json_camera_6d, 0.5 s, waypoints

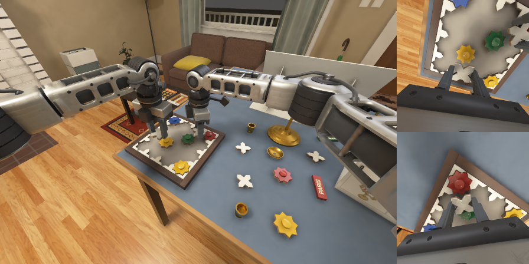R 2 -4 581, 0 74 68, 20 66 -72, 40. L -137 2 520, 0 74 67, 90 29 -32, 40. Base. Camera 441, 0 -74 -67
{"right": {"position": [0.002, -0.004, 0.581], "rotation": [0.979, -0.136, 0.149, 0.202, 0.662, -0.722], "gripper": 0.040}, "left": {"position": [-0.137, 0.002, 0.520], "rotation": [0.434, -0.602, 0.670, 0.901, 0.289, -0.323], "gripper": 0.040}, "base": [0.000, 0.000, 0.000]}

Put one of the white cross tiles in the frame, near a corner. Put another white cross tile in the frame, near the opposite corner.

{"right": {"position": [0.002, -0.005, 0.581], "rotation": [0.980, -0.135, 0.148, 0.201, 0.662, -0.722], "gripper": 0.030}, "left": {"position": [-0.142, 0.002, 0.524], "rotation": [0.137, -0.662, 0.737, 0.991, 0.089, -0.104], "gripper": 0.000}, "base": [0.000, 0.000, 0.000]}
